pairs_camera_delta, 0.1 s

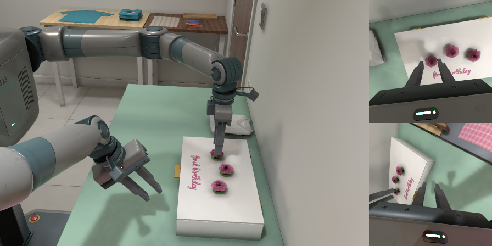R -88 182 850, 45 60 66, -84 54 7, 29. L 107 73 1024, -4 84 54, -4 54 -84, 46. Base. Camera 723, 4 -84 -54

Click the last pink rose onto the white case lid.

R: position x=+0 y=+0 z=+0 rotation rx=+0.0 ry=+0.0 rz=+0.0 | L: position x=+0 y=-1 z=-2 rotation rx=-0.1 ry=+0.1 rz=-0.2 grip=+20 | base forward=+0 left=+0 turn_left=+0.0
